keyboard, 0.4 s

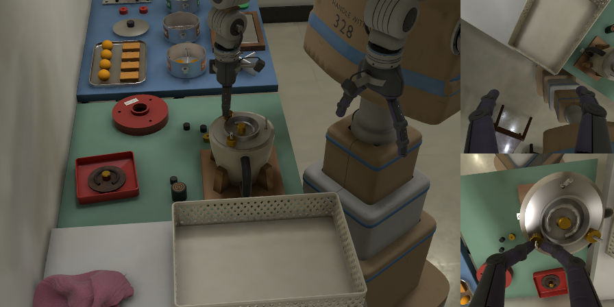R -10 920 1244, -1 100 0, -6 0 -100, 9, tips 0 -12 144, 0 13 145. L 255 722 912, 0 100 0, -63 0 78, 126, tips 0 75 146, 0 -74 147. Base. Camera 1103, 0 65 76, 100 0 0

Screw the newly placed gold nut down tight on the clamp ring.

R> r10 e26 x9 L> s1
